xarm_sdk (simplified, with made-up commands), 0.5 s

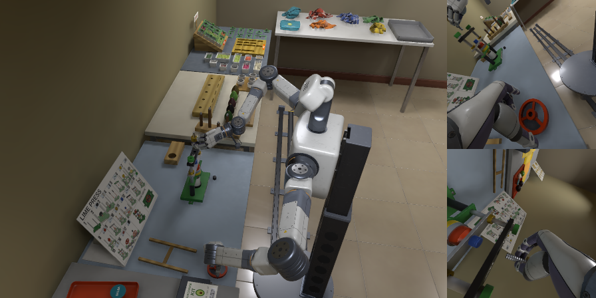R 588 -28 1054, 94 2 -33, -1 100 4, 6, tips 15 37 123, 24 57 125, 8 59 125, -10 43 56, -22 42 51. L 318 398 815, 0 0 -100, -36 93 0, 69, tips 15 11 123, 15 -104 124, 6 -44 74, -10 -40 66, -22 -39 59. Base. Camera 26 1223 2088, 25 -75 -62, -94 -33 2
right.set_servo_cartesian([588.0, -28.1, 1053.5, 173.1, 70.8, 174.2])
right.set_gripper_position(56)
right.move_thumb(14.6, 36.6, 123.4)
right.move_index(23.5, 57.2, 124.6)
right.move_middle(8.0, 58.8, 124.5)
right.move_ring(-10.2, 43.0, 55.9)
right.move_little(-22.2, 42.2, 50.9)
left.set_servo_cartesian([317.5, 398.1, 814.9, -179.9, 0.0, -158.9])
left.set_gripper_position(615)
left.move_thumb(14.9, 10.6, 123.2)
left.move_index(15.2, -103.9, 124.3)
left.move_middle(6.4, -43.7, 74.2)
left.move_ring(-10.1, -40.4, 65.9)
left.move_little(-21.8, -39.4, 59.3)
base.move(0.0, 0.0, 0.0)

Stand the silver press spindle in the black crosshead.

right.set_servo_cartesian([587.0, -27.6, 1053.9, 170.6, 69.0, 171.8])
right.set_gripper_position(0)
right.move_thumb(15.8, 63.3, 111.4)
right.move_index(20.6, 44.5, 119.0)
right.move_middle(5.4, 43.3, 115.9)
right.move_ring(-10.3, 43.2, 55.8)
right.move_little(-21.8, 42.3, 50.9)
left.set_servo_cartesian([317.3, 398.2, 815.0, -179.8, 0.0, -158.9])
left.set_gripper_position(614)
left.move_thumb(14.8, 10.0, 123.5)
left.move_index(15.7, -104.0, 124.5)
left.move_middle(6.4, -43.7, 74.1)
left.move_ring(-10.1, -40.3, 65.6)
left.move_little(-21.4, -39.2, 59.0)
base.move(0.0, 0.1, 0.0)
